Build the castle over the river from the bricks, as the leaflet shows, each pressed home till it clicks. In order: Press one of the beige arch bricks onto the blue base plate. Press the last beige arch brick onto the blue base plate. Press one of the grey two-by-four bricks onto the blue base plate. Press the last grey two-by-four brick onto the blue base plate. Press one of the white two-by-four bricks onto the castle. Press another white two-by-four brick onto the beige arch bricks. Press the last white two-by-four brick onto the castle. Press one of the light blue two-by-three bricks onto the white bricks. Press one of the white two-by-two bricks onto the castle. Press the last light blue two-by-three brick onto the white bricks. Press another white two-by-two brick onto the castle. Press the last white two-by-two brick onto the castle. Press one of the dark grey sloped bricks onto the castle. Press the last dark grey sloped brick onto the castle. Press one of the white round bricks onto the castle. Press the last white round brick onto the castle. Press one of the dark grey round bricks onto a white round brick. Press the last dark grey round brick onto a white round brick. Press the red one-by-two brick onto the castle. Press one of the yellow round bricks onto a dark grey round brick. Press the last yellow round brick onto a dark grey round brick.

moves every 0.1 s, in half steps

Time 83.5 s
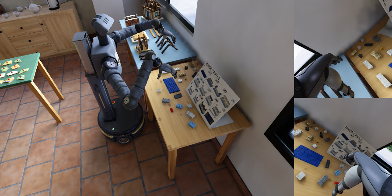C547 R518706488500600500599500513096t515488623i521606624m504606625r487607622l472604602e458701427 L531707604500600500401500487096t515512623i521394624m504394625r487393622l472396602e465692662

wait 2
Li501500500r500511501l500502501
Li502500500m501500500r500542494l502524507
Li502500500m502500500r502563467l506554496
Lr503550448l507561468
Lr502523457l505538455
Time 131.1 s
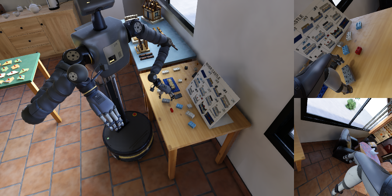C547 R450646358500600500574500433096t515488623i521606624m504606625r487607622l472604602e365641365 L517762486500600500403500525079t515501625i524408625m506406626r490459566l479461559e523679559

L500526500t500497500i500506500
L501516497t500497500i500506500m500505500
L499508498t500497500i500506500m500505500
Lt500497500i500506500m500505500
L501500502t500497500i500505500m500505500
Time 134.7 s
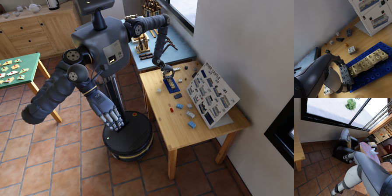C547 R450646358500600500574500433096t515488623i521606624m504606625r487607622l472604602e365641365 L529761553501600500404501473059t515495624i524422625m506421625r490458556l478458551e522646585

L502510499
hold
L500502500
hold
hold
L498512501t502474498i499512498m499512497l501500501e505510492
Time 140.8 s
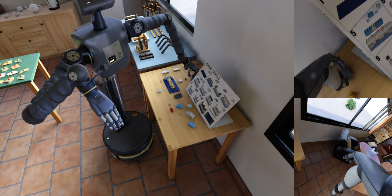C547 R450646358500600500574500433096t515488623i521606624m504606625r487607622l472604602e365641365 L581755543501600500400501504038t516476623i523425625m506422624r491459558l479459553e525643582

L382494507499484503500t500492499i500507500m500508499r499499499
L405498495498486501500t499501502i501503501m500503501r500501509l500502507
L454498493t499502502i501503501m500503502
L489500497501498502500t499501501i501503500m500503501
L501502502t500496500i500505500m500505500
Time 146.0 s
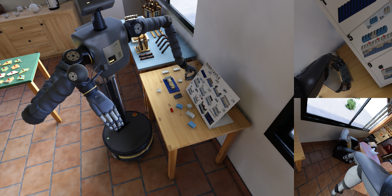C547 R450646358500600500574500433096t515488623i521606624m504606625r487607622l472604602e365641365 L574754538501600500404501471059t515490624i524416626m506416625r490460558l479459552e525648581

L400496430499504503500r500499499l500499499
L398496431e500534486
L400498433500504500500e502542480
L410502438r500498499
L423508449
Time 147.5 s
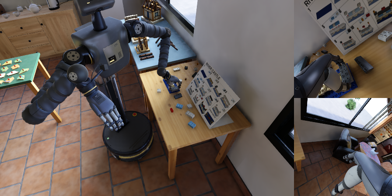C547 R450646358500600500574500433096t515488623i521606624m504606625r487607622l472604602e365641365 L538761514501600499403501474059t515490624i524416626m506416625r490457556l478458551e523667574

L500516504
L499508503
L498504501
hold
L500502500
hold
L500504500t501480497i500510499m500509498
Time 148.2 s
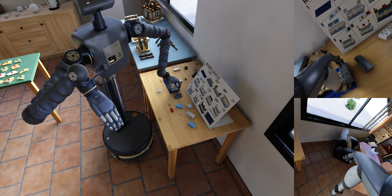C547 R450646358500600500574500433096t515488623i521606624m504606625r487607622l472604602e365641365 L538762514501600499403501474059t515490624i524416626m506416625r490457556l478458551e522668573

L498512501t502467494i499517498m499515497r500500501
L499522503499502498500t503459489i499521496m499519495
L499530503i498521497
L498536504t504458489i498521497m500519496r500500499
L500532500
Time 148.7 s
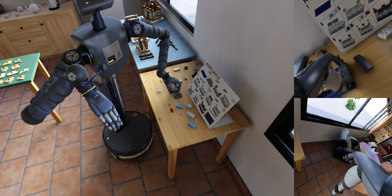C547 R449646358501600500574500433096t515488623i521606624m504606625r487607622l472604602e365641365 L538764514503600498403502475057t514490624i523418625m506417624r490457556l478458551e522669573

L500530500
L500518500
L499508503501500502500
L499506503
hold
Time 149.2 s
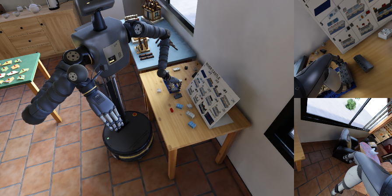C547 R450646358500600500574500433096t515488623i521606624m504606625r487607622l472604602e365641365 L538764514501600498403501474058t515490624i523418625m506417624r490457556l478458551e522669573

hold
L500504500t502467494i499516498m500515497
L500500500t501489500i500506500m500505500
Lt500501500i500499500m500499500
L500498500t500502500i500498500m500498500
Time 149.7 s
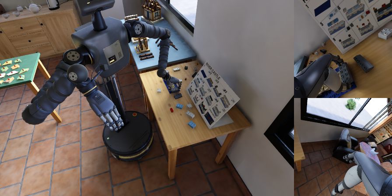C547 R450646358500600500574500433096t515488623i521606624m504606625r487607622l472604602e365641365 L538764514501600498403501475059t515491624i524417625m506417625r490457556l478458551e522669573

L500486500t500502500i500497500m500497500
L502470496t500503500i500496500m500496500
L508444479500496500500t500510499i500491500m500491500r500500503l501502502e516480495
L515430456500490500500t500507500i500494500m500494500r500501504l500501503
L525454426501482502500t500504500r500502507l501502505
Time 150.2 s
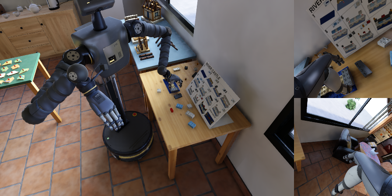C547 R450645358500600500574500433096t515488623i521606624m504606625r487607622l472604602e365641365 L539755511502600498404501472075t515499624i524409625m506409625r490458557l479459552e524666573

L531490398501476502500t500499500r500501504l500501503
L536504384501474502500r499499504
L539504381501474502500r500500502l500500502e507566383
L538498382500474500500r500500502e509552377
L536492384500474500500e504540373
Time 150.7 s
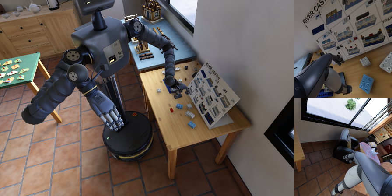C547 R450646358500600500574500433096t515488623i521606624m504606625r487607622l472604602e365641365 L549751480500600499414500450077t515499624i524408625m506408625r490459564l478460557e526683545

L534492385500474500500r500501501l500500502e499530369
L535496386500474500500r500501501e493516368
L533502397500476500500r500501501
L531506413500480500500
L521514442500488500500
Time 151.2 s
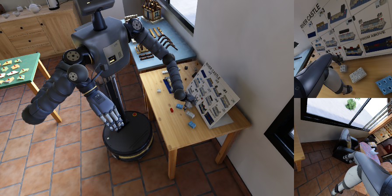C547 R450646358500600500574500433096t515488623i521606624m504606625r487607622l472604602e365641365 L557751453499600500426499433077t515499624i524408625m506408625r490460566l478460559e524687511

L510516470499494498500
L504510491499496498500
hold
hold
L501502502
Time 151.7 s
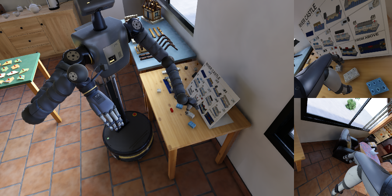C547 R450646358500600500574500433096t515488623i521606624m504606625r487607622l472604602e365641365 L559753447500600500430500429077t515499624i524408625m506408625r490460566l478460559e523687505

Lt500494500i500504500m500504500
L501504502t500493500i500505500m500505500
L501506502t500493500i500505500m500505500
L500512500500502500500t500494500i500505500m500505500
L500518500t500494500i500505500m500505500
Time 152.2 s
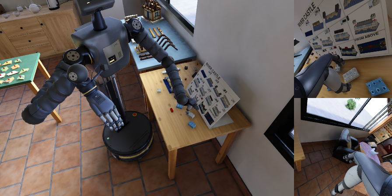C547 R450646358500600500574500433096t515488623i521606624m504606625r487607622l472604602e365641365 L560755447500600500429500429063t515491624i524414625m506413625r490460566l478460559e522687505

L500522500t500495500i500505500m500505500
L500524500t500495500i500505500m500505500
L500526500i500505500m500505500
L501526502t500496500i500505500m500505500
L500522500t500497500i500505500m500505500
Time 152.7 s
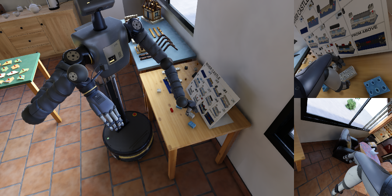C547 R450646358500600500574500433096t515488623i521606624m504606625r487607622l472604602e365641365 L560761447500600500429500430048t515484624i524422625m506421625r490460566l478460559e520688503

L500518500t500497500i500505500m500505500
L500514500t500497500i500505500m500504500
L500510500t500497500i500505500m500504500
Lt500497500i500505500m500504500
Lt500497500i500505500m500504500
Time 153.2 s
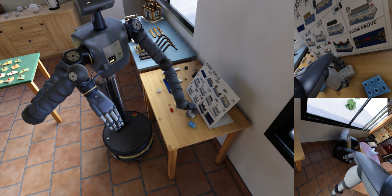C547 R450646358500600500574500433096t515488623i521606624m504606625r487607622l472604602e365641365 L560765447500600500429500430036t515480624i523430625m506428625r490460566l478460559e519689502

Lt500497500i500505500m500504500
Lt500497500i500505500m500504500
Lt500496500i500505500m500504500
Lt500501500i500500499m500504500
Lt501500500i500502499m501500500
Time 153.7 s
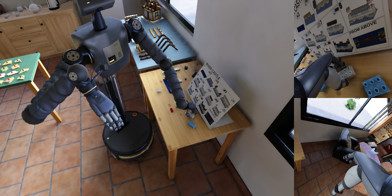C547 R450646358500600500574500433096t515488623i521606624m504606625r487607622l472604602e365641365 L560765447500600500429500430030t515479624i524434625m506434625r490460566l478460559e519689502

Lt501494499i500504499m500501499
Lt501487498i499506499m500503499r500500497l501500498
Lt501484497i499507499m500506498
L500498500i499508498m500506498r500500497l501499497
L499486503i499509498m500507498r500500497
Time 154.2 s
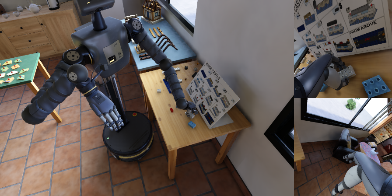C547 R450646358500600500574500433096t515488623i521606624m504606625r487607622l472604602e365641365 L560765447500600500429500430027t515477624i524435626m507434625r490460563l479460557e519689502

L499470510502502499500r500500497l500500498
L491456534502508499500r500500497l500500498e528494560
L481450564500514500500
L471464593500518500500r500499497l500499498
L465480611500522500500
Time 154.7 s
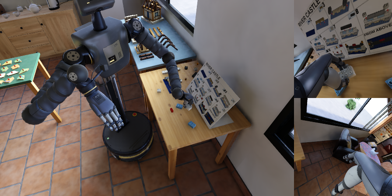C547 R450646358500600500574500433096t515488623i521606624m504606625r487607622l472604602e365641365 L555754463501600500422501438027t515477624i524436626m507434625r490459558l478459553e525688521

L463490619500526500500
L463490619501526502500r499499498l500499498e509464636
L462492618501526502500e506448628
L462492618501524502500e500438622
L462494618500524500500r500498499e495430614
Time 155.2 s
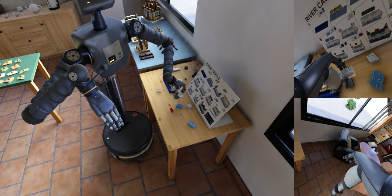C547 R450646358500600500574500433096t515488623i521606624m504606625r487607622l472604602e365641365 L546752491501600500410501456027t515477624i524436626m507434625r490459556l478458551e526678557

L463496615500524500500
L468502604501522502500
L473506590501520502500
L481512561500514500500
L489516532500506500500
